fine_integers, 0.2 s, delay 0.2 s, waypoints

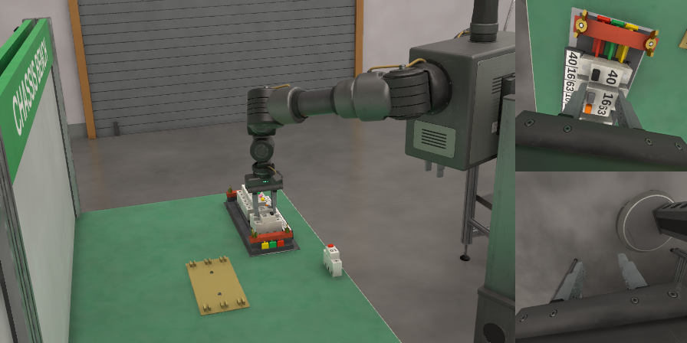R 351 -260 157, 0 0 -100, -95 30 0, 54. L 597 263 96, 0 0 -100, 42 91 0, 44. Base. Camera -792 1352 895, 74 -57 -35, -62 -78 -4
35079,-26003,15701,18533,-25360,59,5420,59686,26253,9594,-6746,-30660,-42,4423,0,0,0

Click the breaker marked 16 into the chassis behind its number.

35010,-25996,15729,18536,-25363,62,5420,59668,26220,7814,-6790,-30738,23,3321,-13,0,-6
